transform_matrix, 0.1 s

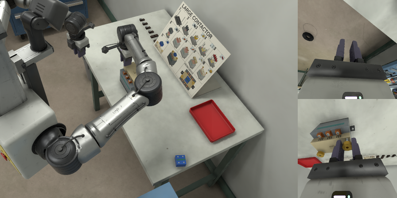R 575 33 146, 0 0 -100, 32 95 0, 24. L 430 198 175, 0 0 -100, 2 -100 0, 18. Base. Camera -124 -655 1188, 48 35 -81, 69 -72 9
right matrix: -0.948 0.319 0.000 0.575 0.319 0.948 -0.002 0.033 0.000 -0.002 -1.000 0.146; gripper: 0.024
left matrix: 1.000 0.023 0.000 0.430 0.023 -1.000 0.000 0.198 0.000 0.000 -1.000 0.175; gripper: 0.018
base: 0.000 0.000 0.000

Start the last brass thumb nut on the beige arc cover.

right matrix: -0.947 0.320 -0.001 0.575 0.320 0.947 -0.002 0.032 0.000 -0.003 -1.000 0.140; gripper: 0.020
left matrix: 1.000 0.024 0.000 0.431 0.024 -1.000 0.000 0.198 0.000 0.000 -1.000 0.175
